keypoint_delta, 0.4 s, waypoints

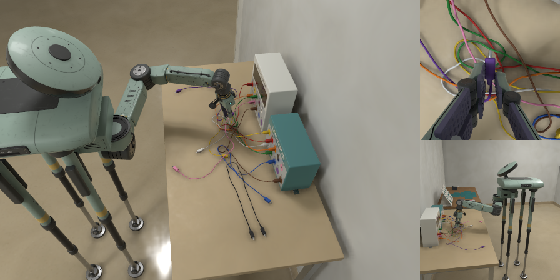R 95 1084 1073, 19 97 13, 55 0 -84, 12. Base. Camera 1175, 0 77 64, 100 0 0

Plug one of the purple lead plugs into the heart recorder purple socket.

R580522485524499471497499485 B500500500
